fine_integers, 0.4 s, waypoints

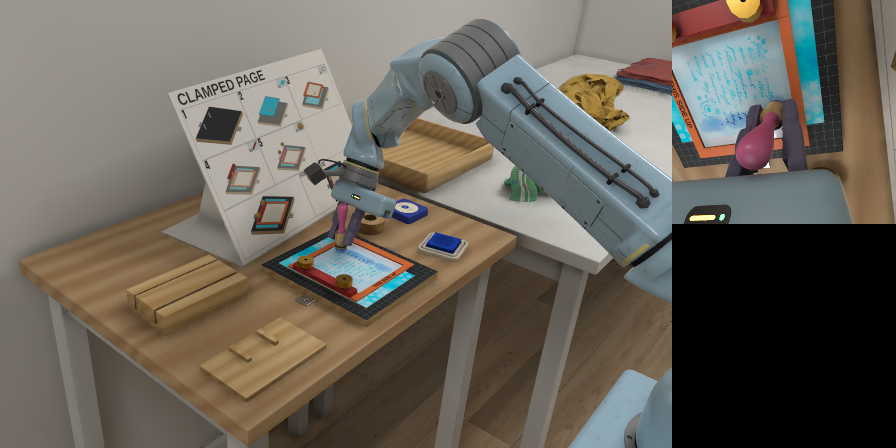R 668 -94 847, 1 45 -89, 100 0 1, 19. Camera 44 682 1383, 56 -69 -46, -76 -65 5
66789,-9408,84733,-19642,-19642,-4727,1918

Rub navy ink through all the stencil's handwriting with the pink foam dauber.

63351,-9274,84535,-19629,-19631,-4710,0
